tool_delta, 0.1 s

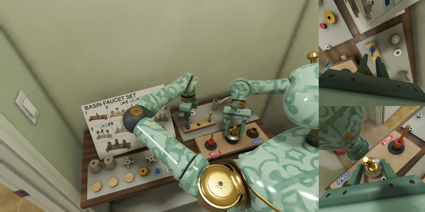R 261 733 533, -18 77 -61, -96 0 29, 53. L 66 709 638, 0 100 0, 36 0 93, 24. Base. Camera 1675, -7 70 71, 99 10 0

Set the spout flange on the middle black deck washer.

R498500502500500500492 L500500500 B500500500
